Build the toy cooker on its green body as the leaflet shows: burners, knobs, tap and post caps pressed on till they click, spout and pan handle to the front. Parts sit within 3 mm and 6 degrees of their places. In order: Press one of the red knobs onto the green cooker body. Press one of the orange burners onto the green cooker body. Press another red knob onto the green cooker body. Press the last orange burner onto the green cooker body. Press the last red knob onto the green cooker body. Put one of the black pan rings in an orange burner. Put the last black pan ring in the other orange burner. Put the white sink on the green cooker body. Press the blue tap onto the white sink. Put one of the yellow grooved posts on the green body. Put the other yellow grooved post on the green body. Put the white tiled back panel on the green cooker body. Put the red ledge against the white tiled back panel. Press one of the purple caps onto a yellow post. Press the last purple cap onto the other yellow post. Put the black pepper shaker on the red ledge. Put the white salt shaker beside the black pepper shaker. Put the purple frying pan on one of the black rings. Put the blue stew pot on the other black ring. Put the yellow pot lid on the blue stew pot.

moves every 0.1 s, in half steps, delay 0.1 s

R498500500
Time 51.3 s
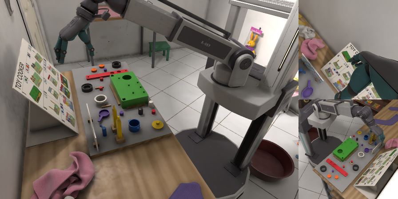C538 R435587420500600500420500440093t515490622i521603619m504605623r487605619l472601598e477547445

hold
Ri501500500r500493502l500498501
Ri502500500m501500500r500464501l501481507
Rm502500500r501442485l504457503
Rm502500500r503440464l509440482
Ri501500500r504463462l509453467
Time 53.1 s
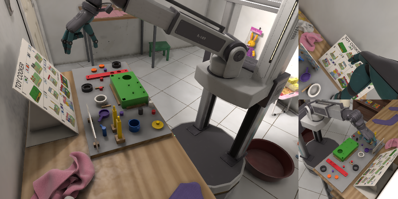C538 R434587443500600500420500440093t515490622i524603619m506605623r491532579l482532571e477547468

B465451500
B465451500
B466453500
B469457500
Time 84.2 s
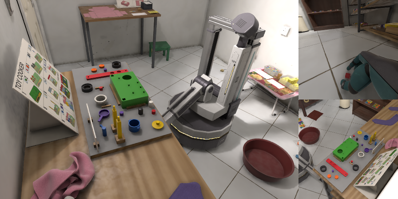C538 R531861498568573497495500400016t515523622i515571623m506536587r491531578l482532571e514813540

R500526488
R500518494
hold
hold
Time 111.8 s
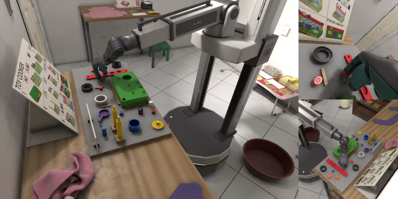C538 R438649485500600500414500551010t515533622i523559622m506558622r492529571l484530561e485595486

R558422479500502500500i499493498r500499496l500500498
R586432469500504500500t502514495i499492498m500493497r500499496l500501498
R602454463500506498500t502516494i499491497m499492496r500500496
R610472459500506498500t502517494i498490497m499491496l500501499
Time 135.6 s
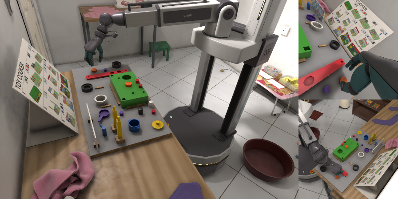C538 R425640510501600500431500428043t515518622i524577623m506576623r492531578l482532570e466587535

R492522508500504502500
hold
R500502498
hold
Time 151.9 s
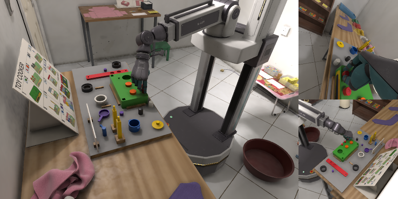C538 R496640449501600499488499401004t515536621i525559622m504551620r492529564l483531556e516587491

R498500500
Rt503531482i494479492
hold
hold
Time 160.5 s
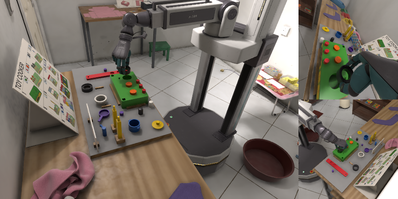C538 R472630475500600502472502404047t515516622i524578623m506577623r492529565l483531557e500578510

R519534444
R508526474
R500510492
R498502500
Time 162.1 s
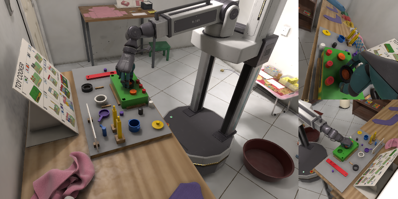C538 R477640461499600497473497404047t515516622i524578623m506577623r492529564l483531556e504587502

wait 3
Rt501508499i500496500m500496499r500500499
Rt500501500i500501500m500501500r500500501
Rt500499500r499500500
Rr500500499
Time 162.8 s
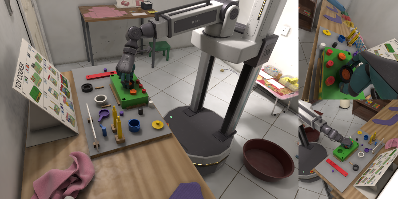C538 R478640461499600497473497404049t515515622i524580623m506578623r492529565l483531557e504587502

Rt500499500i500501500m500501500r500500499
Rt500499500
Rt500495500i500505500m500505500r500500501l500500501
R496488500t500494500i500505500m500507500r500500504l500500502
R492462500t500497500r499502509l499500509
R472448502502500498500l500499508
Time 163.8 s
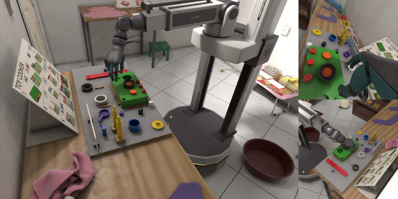C538 R459630463500600498471499404065t515507622i524588623m506587623r491531577l482531568e486579501

R378524513502504500500l500501502
R382532513502504502500
R386540513502504502500l500501502
R400546511500504502500
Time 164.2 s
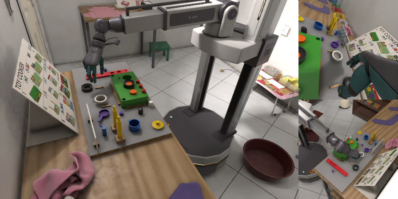C538 R437635465501600500469500405066t515507622i524588623m506588623r491532578l482532569e468582501

R430550507500504502500
R464542504
R486522502
hold
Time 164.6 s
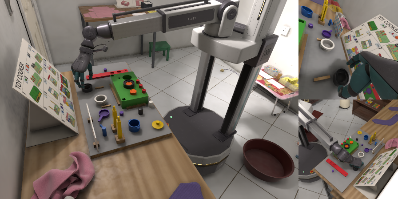C538 R424644466500600500467500406066t515507622i524588623m506588623r491532578l482532570e453590501

hold
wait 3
R500500500
hold
hold
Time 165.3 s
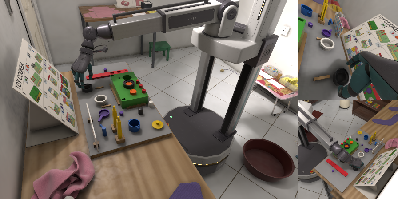C538 R424644466500600500467500406066t515507622i524588623m506588623r491532578l482532570e453591501

R500514500
R500528500t500502500i500496500m500498500
R500532500t500505500i500492500m500495500
R500526500m500495500
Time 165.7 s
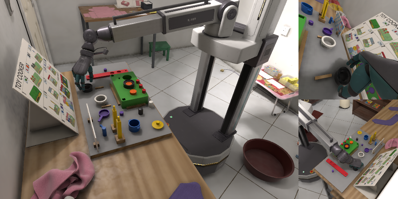C538 R424648466500600500467500406064t515508622i524586623m506587623r491532578l482532570e453594501

R500516500i500493500m500495500
Rt500502500i500494500m500495500
Rt500502500i500494500m500495500
Rt499500500i500500501m500495500
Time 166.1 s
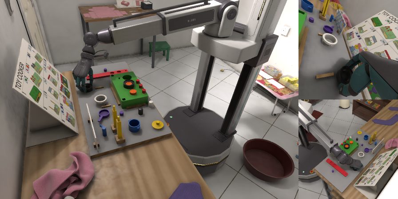C538 R424651466500600500467500406053t515512622i524578623m506580623r491532578l482532570e453597501

Rt500499500i500501500m500495500
Rt500504500i500498500m500499500
Rt501511498i499494499m500497499r500499497l501500498
Rt501517497i499492499m500494498r500499496l501499496
Rt501516497i499492499m500492498r500499496l502499496
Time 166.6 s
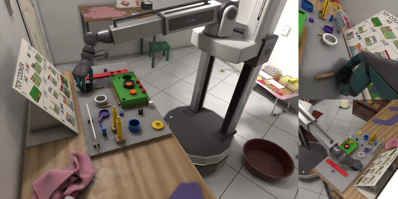C538 R424651466500600500467500406050t516513622i524577623m506579623r491531577l482532569e453597501

Rt500514498i499491499m500491498r500499496l502499496
R500496500r500499496l502500496
R502474498r500499496l501499496
R512450494m500493498r500499496l501499496
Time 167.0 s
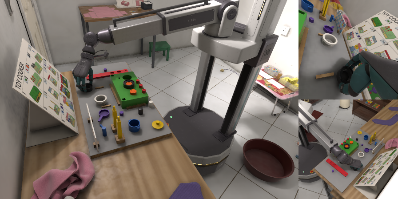C538 R424650466500600500467500406049t515514622i524577623m506578623r492530573l484531564e453596501

R542436484t501515497r500499496l500500497
R572434473500498500500m500494499r500499496l500500498
R594446465r500499496l500500498
R602460463500496500500r500500496l500501498
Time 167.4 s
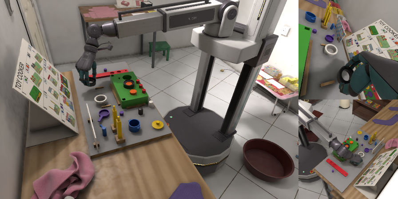C538 R432638463499600500468500405048t515514622i524577623m506577622r492529569l484530559e462586499

R606472461500496498500
R606478459500496498500m500493498r500500497
R608482459500496498500
R610486459500496498500r500500497
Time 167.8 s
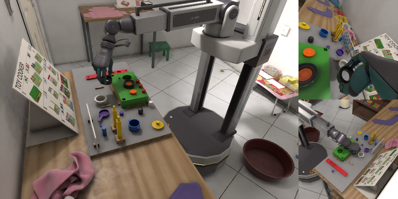C538 R455631455499600500470500405048t515514622i524577623m506578623r492529566l483531557e483580494

R608496461500496500500
R602506463500496500500
R576520473
R546530482
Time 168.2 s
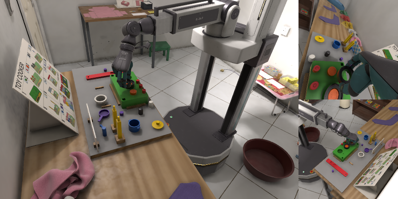C538 R478630447498600501472500404048t515514622i524577623m506577622r492529564l483531557e504579488

R520524492
hold
R498502500
hold
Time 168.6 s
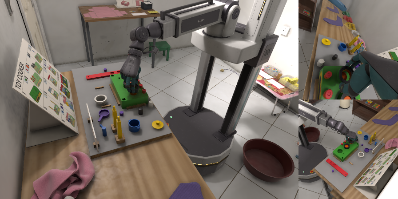C538 R485634445499600500473500404048t515514622i524577623m506577622r492529564l483531557e510582487

hold
hold
hold
R496500500
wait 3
R496504500500500480500
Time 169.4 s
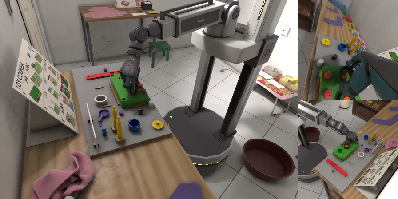C538 R484634445499600500473500404048t515514622i524577623m506577622r492529564l483531557e509582487

R492508500500500464500
R490506500500500472500
hold
hold
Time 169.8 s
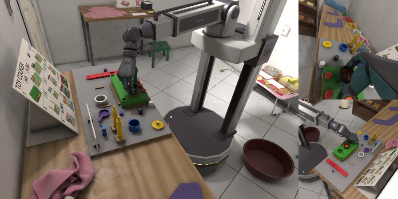C538 R484635445516599501473505404048t515514622i524577623m506577622r492529564l483531557e501583486

hold
hold
R498502502498500498500
R500504502
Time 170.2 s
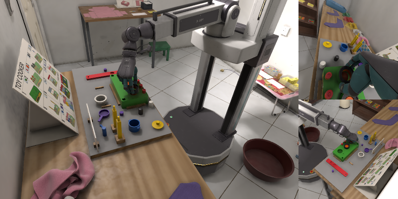C538 R484635445516599501473505404048t515514622i524577623m506577622r492529564l483531557e501583486

R500506502
R498510500
R498512500
R498512500
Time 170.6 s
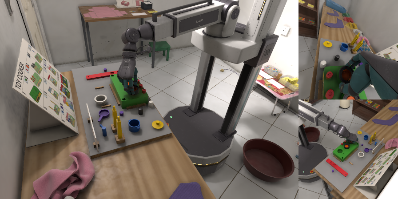C538 R484637445517599500473505404048t515514622i524577623m506577622r492529564l483531557e500584486

R498510500
R498512500
R498510500
hold
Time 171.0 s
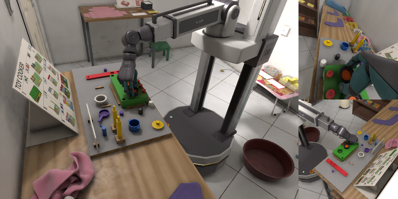C538 R484640445517599500473505404048t515514622i524577623m506577622r492529564l483531557e500586486

hold
Rt500511498i500493499m500495499
Rt500504500i500498500m500498500r500500499
Rt500499500i500501500m500501500r500500501l499500500
Rr499500500l500500499
Rt500499500i500501500m500501500r500500499l501500500
Rm500501500r500500499l501500500
Rt500497500i500503500m500503500
R498488500t500495499i500507500m500506500r500500503l500500502
R494466500t500497499r500499505l500500508
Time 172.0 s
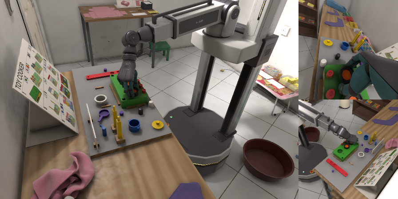C538 R484640445517599500473505404055t515511622i524581623m506581622r492529565l483531556e500586486

R470458498500502504500t500499500m500504500r499502509l500499508
R430466491500506508500r499502507l500500506
R402484487500508512500t500498500i500503500m500504500r500501504
R392500485500508514500t500498500m500503501r500501503l500501502
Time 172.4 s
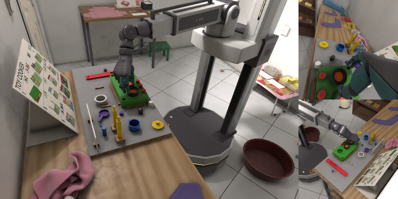C538 R478633444514599500471504404062t515508622i524586623m506585622r492530573l483530564e496581485

R392514485502510514500r500501503l500501502
R394526485502510514500r500501503l500501506
R412534487500508514500
R440538493500504510500
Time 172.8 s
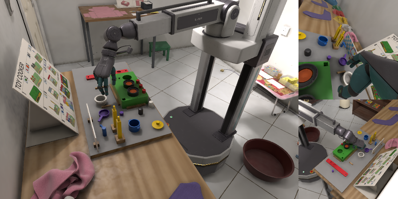C538 R455635441505600500465502406067t515507622i524589623m506588623r492531577l483532567e480583481

R470532498500502506500
R488518498
Rl500501501
R500500500
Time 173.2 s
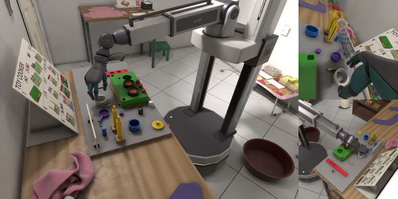C538 R447641439501600500463500407067t515507622i524589623m506588623r492531578l482532570e475588479

hold
hold
R498514500
R500528500t500502500i499496500m500498500
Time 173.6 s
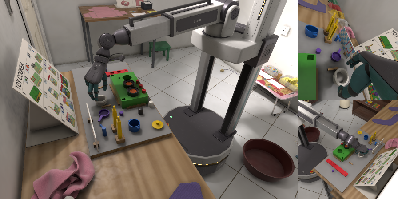C538 R447641439500600500463500407067t515507622i524589623m506588623r492531578l482532570e475588479

R500532500t500505500i499493500m500495500
R500528500i500493500
Ri500493500m500495500
Rt500502500i500494500m500495500
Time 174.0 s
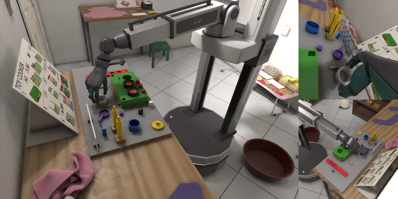C538 R447647439500600500463500407058t515510622i523582623m506584623r492531578l482532570e475593479

R498500502t500502500i500494500m500494500
Rt500498500i500499500m500494500
Rm500494500
Rt500504499i500499500m500499499
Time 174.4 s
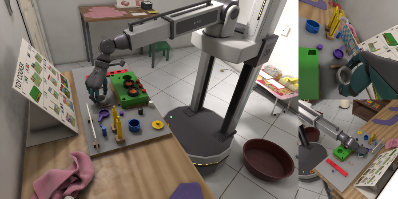C538 R447647439500600500463500407053t515510622i524578623m506578623r492531578l482532570e475594479

Rt500512499i500496500m500497499r500500497l500500499
Rt500517498i499493500m500494498r500499496l501499496
Rt500516498i499491500m500491498r500499496
Rt501516497i499490499m500490498r500499496l502499496
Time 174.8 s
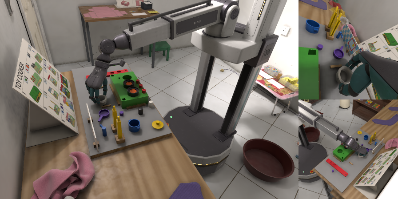C538 R447647439500600500463500407051t515513622i524578623m506578623r492531577l482532569e475594479

R500496500r500499496l502500496
R502476504r500499496l501500496
R506452512r500499496l501499496
R524436536500502500500r500499496l500499496
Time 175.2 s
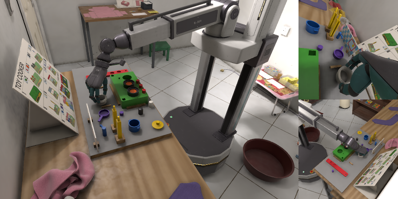C538 R447645440500600500463500407050t515513622i524578623m506578623r492530572l484531563e475592479

R541434560r500499496l500500496
R553444579r500499496
R559458589r500499496l500501498
R563468595
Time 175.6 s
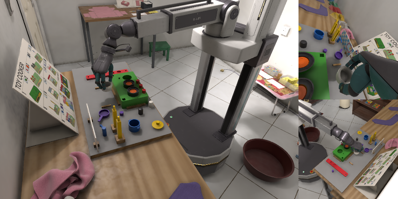C538 R454633451500600500462499407050t515513622i524578623m506578623r492528568l483531558e484581490

R565478595
R565494595502502498500r500501498
R559510589
R541530562
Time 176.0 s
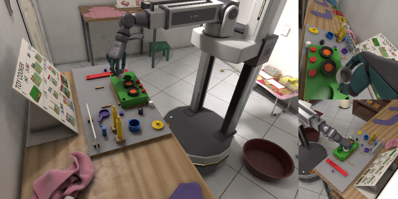C538 R468628471500600499461499408050t515513622i524578623m506578623r492528565l483531557e498577508

R524542534
R508532514
hold
hold
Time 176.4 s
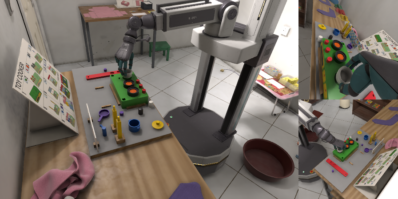C538 R474634480500600500461500408050t515513622i524578623m506578623r492529565l483531557e505582516

hold
R498502498
R498508498
R498512500
R498512500
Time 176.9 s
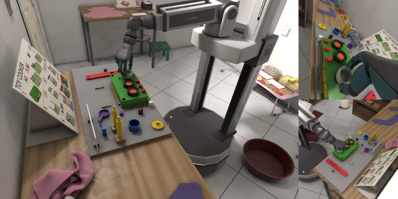C538 R474635480500600500461500408050t515513622i524578623m506578623r492529565l483531557e504582516

R498512500
R498512500
R498512500
R498514500
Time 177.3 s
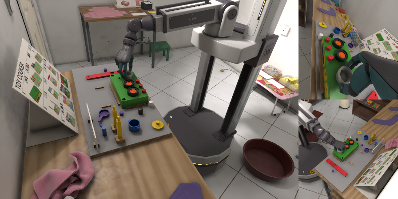C538 R474637480500600500461500408050t516513622i524578623m506578623r492529565l483531557e504584516

R498500500
hold
R498494500
hold
